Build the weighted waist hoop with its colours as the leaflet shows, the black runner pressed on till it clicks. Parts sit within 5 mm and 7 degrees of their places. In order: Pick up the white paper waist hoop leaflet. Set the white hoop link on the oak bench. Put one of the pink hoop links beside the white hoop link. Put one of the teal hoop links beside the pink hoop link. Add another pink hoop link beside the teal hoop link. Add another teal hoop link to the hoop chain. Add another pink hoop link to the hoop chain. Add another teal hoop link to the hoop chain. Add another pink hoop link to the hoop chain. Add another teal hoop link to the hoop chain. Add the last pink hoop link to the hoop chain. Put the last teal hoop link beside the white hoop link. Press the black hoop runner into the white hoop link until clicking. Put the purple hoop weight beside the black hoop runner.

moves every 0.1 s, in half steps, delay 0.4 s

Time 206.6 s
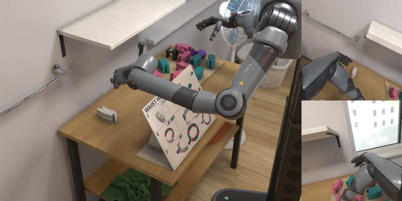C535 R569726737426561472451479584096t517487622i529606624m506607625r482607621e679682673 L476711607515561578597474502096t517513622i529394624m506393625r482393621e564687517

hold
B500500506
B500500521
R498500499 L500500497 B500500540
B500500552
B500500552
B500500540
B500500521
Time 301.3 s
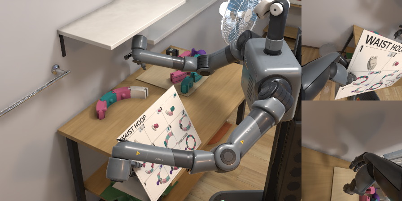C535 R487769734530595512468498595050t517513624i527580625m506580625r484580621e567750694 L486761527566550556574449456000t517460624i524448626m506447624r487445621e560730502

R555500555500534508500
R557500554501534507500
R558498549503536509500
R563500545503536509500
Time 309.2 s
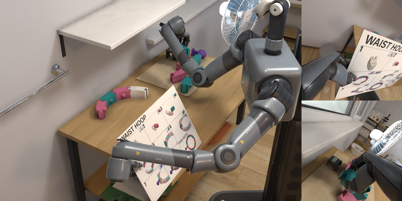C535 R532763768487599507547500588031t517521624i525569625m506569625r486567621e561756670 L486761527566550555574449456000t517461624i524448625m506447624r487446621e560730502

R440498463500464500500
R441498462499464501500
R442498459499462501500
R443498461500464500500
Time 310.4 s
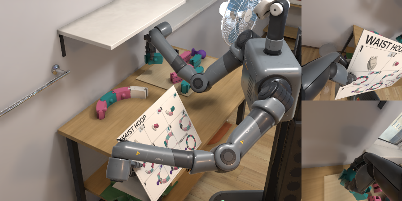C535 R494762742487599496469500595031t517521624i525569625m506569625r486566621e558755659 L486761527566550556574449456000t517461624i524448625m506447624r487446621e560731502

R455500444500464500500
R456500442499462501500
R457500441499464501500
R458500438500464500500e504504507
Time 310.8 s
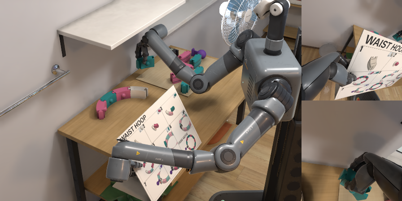C535 R482763729488599492441499581031t517521624i525569625m506569625r486566621e557754656 L486761527566550556574449456000t517461624i524448625m506447624r487446621e560731502

R459500437500464500500e511512523
R463502438500464500500e514512529
R463502436499464501500e511510531
R462502434499464501500e508506531
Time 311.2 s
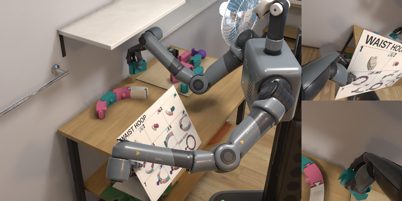C535 R473763717490599489423499564031t517521624i525569625m506569625r486566621e556753654 L486761527566550555574449456000t517461624i524448625m506447624r487446622e560731502

R463502433499464501500e505502534
R465502431499464501500e502498534 Lr500505498
R466502430499464501500e499494534
R466502430499462501500e495490535
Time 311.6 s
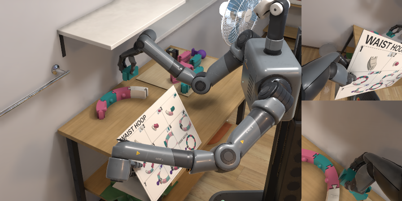C535 R465763703494599488408499540031t517521624i525569625m506569625r486566621e559755659 L486761527566550555574449456000t517461624i524448625m506447624r487446622e560730502

R468504429499462499500e490486527
R469504427499464499500e483482508
R472502427499464501500e479478492
R473502426499464501500
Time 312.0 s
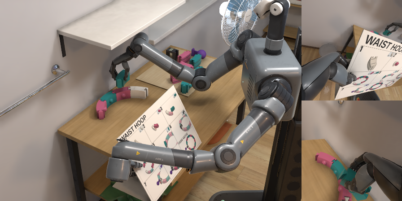C535 R456764685498599486400500509031t517521624i525569625m506569625r486566621e559754668 L486761527566550555574449456000t517461624i524448625m506447624r487446621e560730502

R475504424499464501500
R476506423499464501500t502534488m500491497
R481506422499464501500
R483508419500464500500e478470485
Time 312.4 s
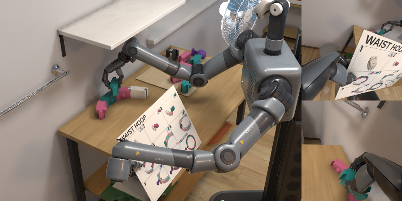C535 R450766669503599486402500482031t517521624i525568625m506569625r486566621e554749668 L486761527566550555574450456000t517461624i524448625m506447624r487446621e560730502

R486508422500466500500e479470492
R489510428499468501500e480470488
R491510442499474501500
R494510456499482501500
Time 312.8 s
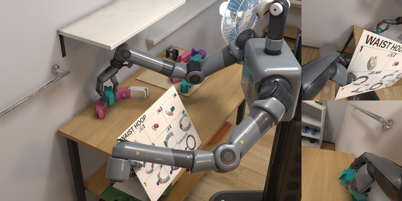C535 R446768651507599487411500455031t517521623i525569625m506569625r486567621e548743664 L486761527566550555574449456000t517461624i524448625m506447624r487446621e560730502

R498512469500488500500
R500512480500492500500
R500506492
R500500497500498503500
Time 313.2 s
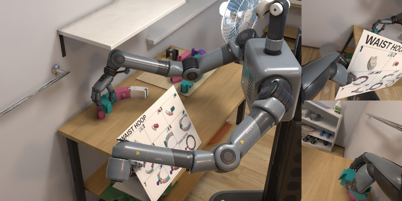C535 R444770638509599488421500438031t517521623i525569625m506569625r486567621e544737661 L486761527566550555574450456000t517461624i524448625m506447624r487446621e560730502

R500498500
R501500501500500500500
hold
hold
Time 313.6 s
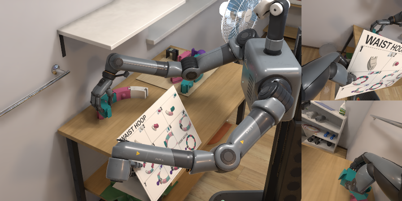C535 R444772635509599489424500435031t517521623i525569625m506569625r486567621e544736660 L486761527566550556574449456000t517461624i524448625m506447624r487446621e560730502

R500498500
R502500496
R500502492503498500500
R500504492504496502500
R500506494
R501510499500500500500
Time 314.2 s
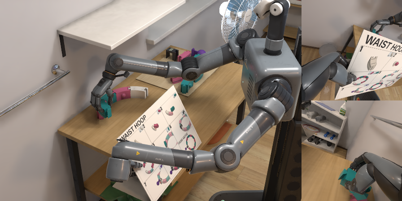C535 R444772635509599489424500435031t517521623i525569625m506569625r486567621e544736660 L486761527566550555574449456000t517461624i524448625m506447624r487446621e560730502

R500510500
R500510500
R500510500
R501510501
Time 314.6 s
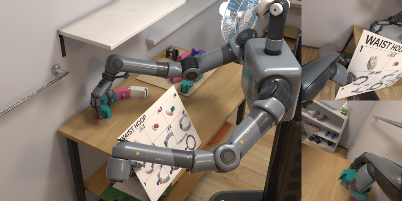C535 R444773634509599491425500434031t517521623i525569625m506569625r486567621e544736659 L486761527566550556574449456000t517461624i524448625m506447624r487446621e560730502

R503510500
R501510499t504534489i499483495r500494498
R500508500
R500508500
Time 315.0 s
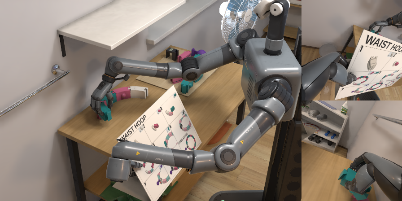C535 R444776634509599491425500434031t517521623i525569625m506569625r486567621e544736659 L486761527566550555574449456000t517461624i524448625m506447624r487446621e560730502

R501510501
R501510501
R500510500
R500510500
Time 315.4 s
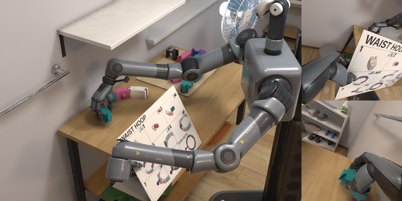C535 R444778634509599491425500434031t517521623i525569625m506569625r486567621e544736659 L486761527566550555574449456000t517461624i524448625m506447624r487446621e560730502

R500508500
R501508501 Lt507468484r500506497
R501510501
R500510500
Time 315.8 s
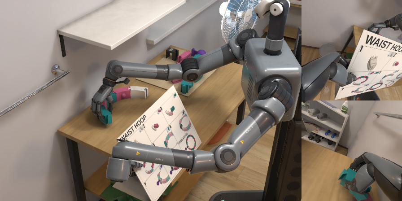C535 R444781634509599491425500434031t517521623i525569625m506569625r486566621e544737658 L486761527566550555574449456000t517461624i524448625m506447624r487446621e560730502

R500510500
R500510500
R501510501
R500508500
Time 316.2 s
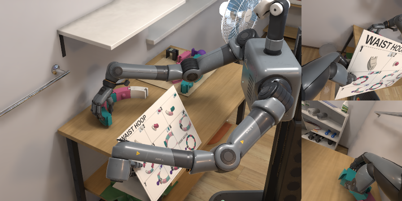C535 R444783634509599491425500434031t517521623i525569625m506569625r486567621e544737658 L486761527566550556574450456000t517461624i524448625m506447624r487447621e560730502

R500510500
R500510500
R501510501
R501506501
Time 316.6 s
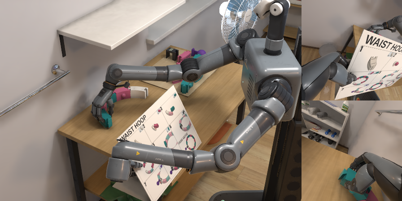C535 R444785634509599491425500434031t517521623i525569625m506569625r486566621e544737658 L486761527566550556574450456000t517461624i524448625m506447624r487447621e560730502

hold
hold
R500506500t502528492i499486496m500493498r500495498
Rt500511498i500494499m500497499r500498499
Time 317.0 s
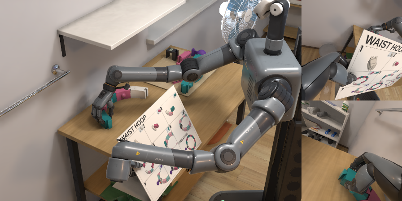C535 R444787634509599491425500434031t517521623i525569625m506569625r486566621e544736658 L486761527566550556574450456000t517461624i524448625m506447624r487447621e560730502

Rt500499500i500501500m500501500r500501500
Rt500499500i500501500m500501500r500501500
Rt500499500i500502500m500502500r500502500
Rt500499500i500502500m500503500r500503500
Rt500496500i500505500m500505500r499506500
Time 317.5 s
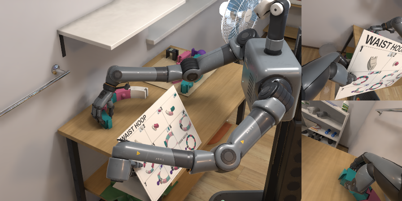C535 R444787634508599491425500434033t517520624i526569625m506569625r486567621e544736658 L486761527566550556575450456000t517461624i524448625m506447624r487447621e560730502

Rt500492500i501509500m500509500r499511500
Rt500495500i501507500
Rt500498500
Rt500501500
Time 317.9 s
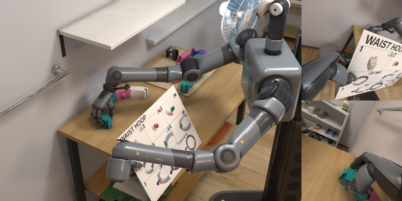C535 R444788634509599491425500434038t517518624i526572625m506572625r485570621e544736658 L486761527566550556574450456000t517461624i524448625m506447624r487447621e560730502

hold
R501496501
R501478501
R501458501
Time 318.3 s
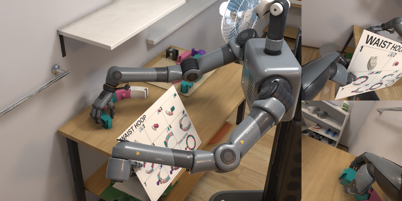C535 R444788634509599491425500434051t517513624i527580625m506580625r484580621e544736658 L486761527566550556574450456000t517461624i524448625m506447624r487447621e560730502

R508440509501500501500
R518432522503500503500e513522531
R537452545506500503500e530540549
R556480568508498506500
R566496581511498509500
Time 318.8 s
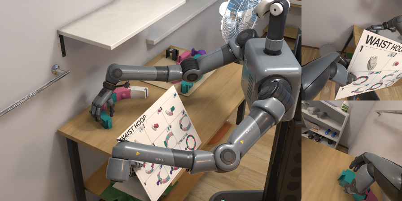C535 R444783634508599491425500434050t517513624i527580625m506580625r484580621e544737658 L486761527566550556574450456000t517461624i524448625m506447624r487447621e560730502

R567500582511498509500
R568500579510500507500
R566500581511500509500
R567500582511498509500
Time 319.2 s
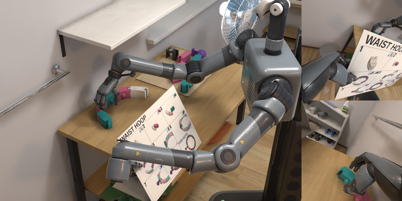C535 R453773646503600496425500434050t517513624i527580625m506580625r484580621e555750670 L486761527566550556574450456000t517461624i524448625m506447624r487447621e560730502

R567502582513498507500
R566502581511498509500
R566500581510498507500
R567500582510500507500
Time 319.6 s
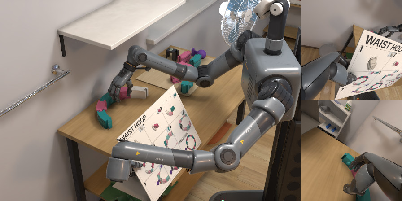C535 R467773663495600505425500433050t517513624i527580625m506580625r484580621e569759680 L486761527567550556574450456000t517461624i524448625m506447624r487447621e560730502

R567498582511500509500e566516526
R566498581511498509500e565514521
R565498579511498509500
R566496581511500509500
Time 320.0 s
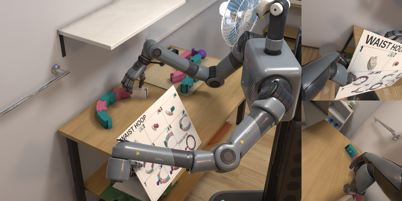C535 R481773681488599512426500433050t517513624i527580625m506580625r484580621e583764688 L486761527566550556574450456000t517461624i524448625m506447624r487447621e560730502

R566494581511500509500
R566494581511500509500
R565494579511500509500
R565496579511498509500e555500505
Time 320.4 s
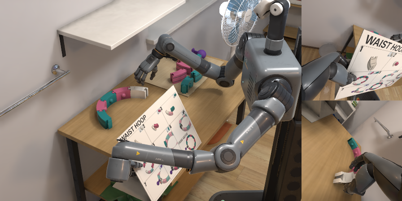C535 R495772699480596520427499432050t517513624i527580625m506580625r484580621e598767693 L486761527566550556574450456000t517461624i524448625m506447624r487447621e560730502

R565498579511498509500
R565500579511500509500
R566500581511500509500
R566504581511500509500
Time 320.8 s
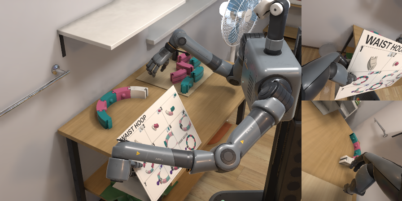C535 R509770718473592528427499432050t517513624i527580625m506580625r484580621e612767696 L486761527566550556574450456000t517461624i524448625m506447624r487447621e560730502

R565508579511500509500
R565510579511500509500e536496494
R563510578510500510500e530496494
R554514565508500509500e524496496
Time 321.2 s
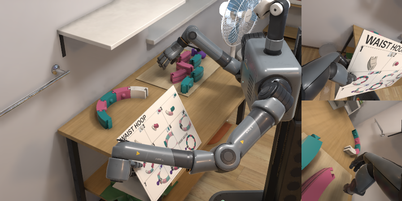C535 R523770736466587535428500431050t517513624i527580625m506580625r484580621e623766696 L486761527566550556574450456000t517461624i524448625m506447624r487447621e560730502

R541518549508500506500e517498498
R525520532506500503500
R512524516
R504518504
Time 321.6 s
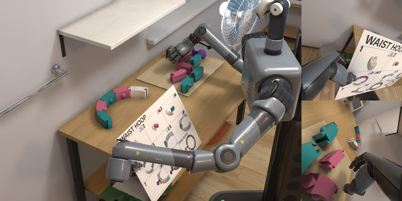C535 R537772753459581542428499431050t517513624i527580625m506580625r484580621e630765695 L486761527566550556574450456000t517461624i524448625m506447624r487447621e560730502

hold
R500500500
hold
hold
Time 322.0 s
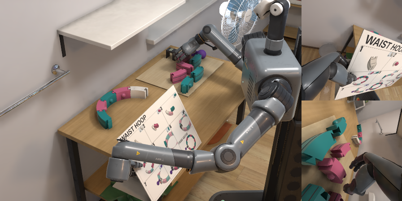C535 R541776759457579544428500430050t517513624i527580625m506580625r484580621e632765694 L486761527566550556574450456000t517461624i524448625m506447624r487447621e560730502

R499506499
R500512497
R500518497
R501522499
R500526500
